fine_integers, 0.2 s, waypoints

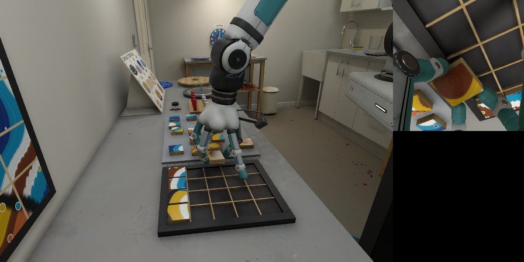R 542 193 57, 14 -1 -99, 88 47 12, 48, tips 0 -31 147, 106 -35 135, 19 26 147, -18 26 147, -109 -36 133. Camera 451 714 364, 23 -88 -41, -97 -24 -4
54165,19312,5704,15567,25775,1016,4752,0,-3115,14686,10633,-3465,13503,1871,2634,14653,-1839,2596,14674,-10918,-3565,13259

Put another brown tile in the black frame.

54082,25776,5684,16212,25169,1447,4331,0,-2829,14612,10912,-3548,13248,1803,2462,14663,-1844,2469,14646,-10937,-3559,13256
